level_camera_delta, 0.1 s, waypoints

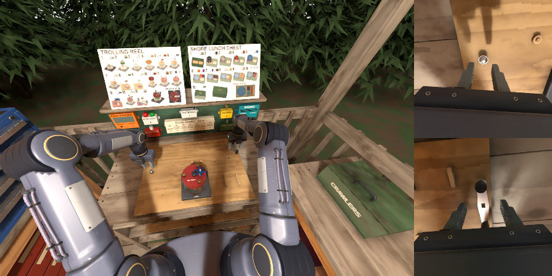R 187 693 615, 1 100 0, 99 -1 14, 63. L -323 648 435, 0 100 0, 100 0 -3, 32. Base. Camera 723, 0 70 71, 100 0 0

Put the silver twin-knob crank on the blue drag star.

R500504500500499501474 L500500500500501500500 B500500500
